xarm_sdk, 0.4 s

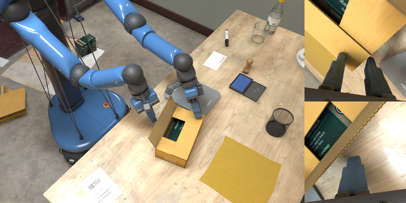R 727 -137 979, 36 6 -93, -37 -91 -20, 0. L 847 13 956, 54 -17 -83, -47 75 -46, 35. Camera 1132 -659 1908, -39 49 -78, 78 62 1
right.set_servo_cartesian([727.3, -136.7, 979.1, -167.8, -17.7, -26.0])
right.set_gripper_position(0)
left.set_servo_cartesian([846.5, 13.0, 956.2, -150.7, 18.8, -137.6])
left.set_gripper_position(313)

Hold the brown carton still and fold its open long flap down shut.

right.set_servo_cartesian([772.8, -125.5, 1003.0, -167.8, -17.7, -26.0])
left.set_servo_cartesian([846.5, 12.5, 953.7, -150.9, 18.7, -137.7])
left.set_gripper_position(285)
